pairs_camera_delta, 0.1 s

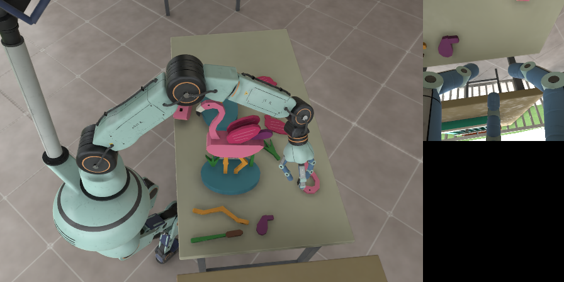R 291 126 1128, 16 84 51, 85 14 -50, 44, tips 0 -30 147, 26 15 147, -26 15 147. Base. Camera 1201, -1 -54 -84

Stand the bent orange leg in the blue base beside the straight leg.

position x=-9 y=+22 z=-2 rotation rx=+5.1 ry=+6.0 rz=+5.6 grip=+1 thumb thumb_x=+0 thumb_y=+1 thumb_z=+0 index index_x=-1 index_y=+0 index_z=+0 middle middle_x=+0 middle_y=+0 middle_z=+0 | base forward=+0 left=+0 turn_left=+0.0
